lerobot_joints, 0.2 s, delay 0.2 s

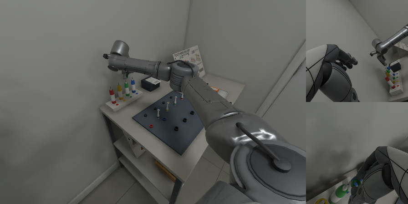R joints 79 44 -67 68 50 -82 85, 862 -297 183, 8 5 -100, 73 -68 2, 6, tips 17 35 123, 18 67 124, 7 48 73, -11 45 66. L joints 42 31 24 133 80 -93 4, 562 226 369, 42 -51 -75, -44 61 -66, 104, tips 9 10 133, 25 -112 135, 6 -113 135, -11 -113 131. Torso joints 677. Base. Head -32 37. Camera 131 -45 550, 67 -42 -61, -53 -85 0
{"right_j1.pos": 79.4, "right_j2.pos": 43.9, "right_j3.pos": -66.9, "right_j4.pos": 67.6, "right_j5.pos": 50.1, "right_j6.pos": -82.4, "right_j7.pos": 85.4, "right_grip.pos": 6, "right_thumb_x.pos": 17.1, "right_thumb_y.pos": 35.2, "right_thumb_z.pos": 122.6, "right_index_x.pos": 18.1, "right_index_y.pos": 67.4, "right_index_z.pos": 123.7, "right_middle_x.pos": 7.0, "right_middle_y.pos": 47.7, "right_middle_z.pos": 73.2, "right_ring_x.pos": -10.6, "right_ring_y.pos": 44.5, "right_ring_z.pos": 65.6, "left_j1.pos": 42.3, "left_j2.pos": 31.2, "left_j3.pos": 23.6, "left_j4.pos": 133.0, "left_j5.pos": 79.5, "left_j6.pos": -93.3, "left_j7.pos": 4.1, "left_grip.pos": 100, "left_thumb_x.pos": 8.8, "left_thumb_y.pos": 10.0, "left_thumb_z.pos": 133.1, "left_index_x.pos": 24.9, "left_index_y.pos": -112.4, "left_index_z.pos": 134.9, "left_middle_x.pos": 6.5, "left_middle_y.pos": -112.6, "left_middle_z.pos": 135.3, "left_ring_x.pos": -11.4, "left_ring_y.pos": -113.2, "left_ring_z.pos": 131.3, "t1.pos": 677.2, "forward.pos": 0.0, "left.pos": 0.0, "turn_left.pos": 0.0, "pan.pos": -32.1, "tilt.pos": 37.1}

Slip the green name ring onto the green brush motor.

{"right_j1.pos": 78.8, "right_j2.pos": 42.1, "right_j3.pos": -67.4, "right_j4.pos": 65.2, "right_j5.pos": 48.6, "right_j6.pos": -79.7, "right_j7.pos": 85.2, "right_grip.pos": 0, "right_thumb_x.pos": 16.2, "right_thumb_y.pos": 38.3, "right_thumb_z.pos": 121.0, "right_index_x.pos": 19.1, "right_index_y.pos": 64.8, "right_index_z.pos": 122.3, "right_middle_x.pos": 6.9, "right_middle_y.pos": 47.2, "right_middle_z.pos": 73.7, "right_ring_x.pos": -10.6, "right_ring_y.pos": 44.1, "right_ring_z.pos": 66.2, "left_j1.pos": 42.3, "left_j2.pos": 31.2, "left_j3.pos": 23.7, "left_j4.pos": 133.0, "left_j5.pos": 79.6, "left_j6.pos": -93.3, "left_j7.pos": 4.1, "left_grip.pos": 100, "left_thumb_x.pos": 8.8, "left_thumb_y.pos": 9.9, "left_thumb_z.pos": 133.1, "left_index_x.pos": 24.9, "left_index_y.pos": -112.5, "left_index_z.pos": 134.8, "left_middle_x.pos": 6.5, "left_middle_y.pos": -112.6, "left_middle_z.pos": 135.3, "left_ring_x.pos": -11.4, "left_ring_y.pos": -113.3, "left_ring_z.pos": 131.3, "t1.pos": 677.2, "forward.pos": 0.0, "left.pos": 0.0, "turn_left.pos": 0.0, "pan.pos": -32.0, "tilt.pos": 37.1}
